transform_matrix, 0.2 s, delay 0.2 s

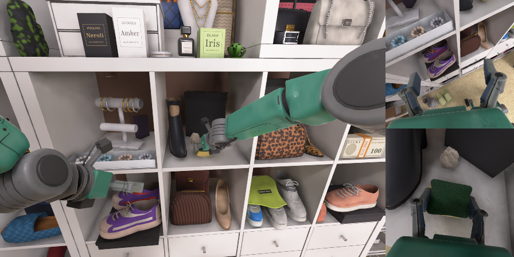R 764 -27 261, 76 21 -62, 27 -96 0, 71. L 485 216 290, 75 -13 -65, -17 -98 0, 116. Base. Head 2 20. Camera 137 5 580, 94 3 -35, 3 -100 0
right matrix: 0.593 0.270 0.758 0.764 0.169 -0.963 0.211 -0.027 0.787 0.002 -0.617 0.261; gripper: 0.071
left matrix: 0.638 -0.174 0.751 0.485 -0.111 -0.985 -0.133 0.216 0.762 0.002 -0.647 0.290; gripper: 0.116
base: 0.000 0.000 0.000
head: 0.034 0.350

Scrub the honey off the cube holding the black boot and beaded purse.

right matrix: 0.592 0.278 0.756 0.772 0.174 -0.961 0.217 -0.026 0.787 0.003 -0.617 0.262; gripper: 0.070
left matrix: 0.637 -0.174 0.751 0.485 -0.112 -0.985 -0.133 0.216 0.763 0.000 -0.647 0.290
head: 0.031 0.350
